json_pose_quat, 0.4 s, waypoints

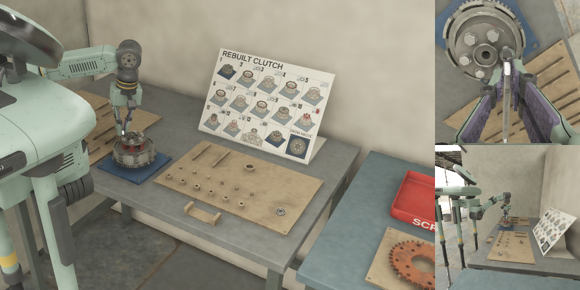R 538 129 120, -6 17 -98, -86 50 13, 10. Base. Camera -301 -855 856, 68 50 -53, 61 -79 3
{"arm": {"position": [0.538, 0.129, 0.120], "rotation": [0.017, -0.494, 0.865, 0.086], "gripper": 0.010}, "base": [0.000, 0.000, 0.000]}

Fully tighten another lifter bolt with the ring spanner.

{"arm": {"position": [0.549, 0.107, 0.121], "rotation": [0.050, -0.053, 0.995, 0.065], "gripper": 0.000}}
